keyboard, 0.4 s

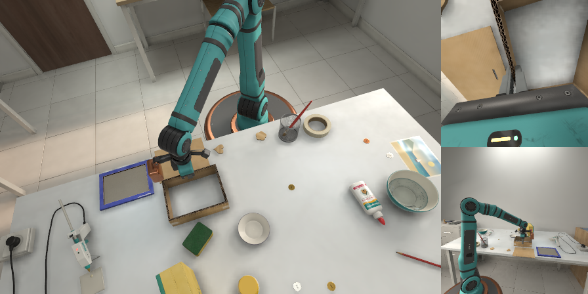R -206 840 453, 0 100 0, 28 0 -96, 6. Base. Camera 890, -8 82 56, 99 10 0

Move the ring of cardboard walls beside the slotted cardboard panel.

> d1 s1
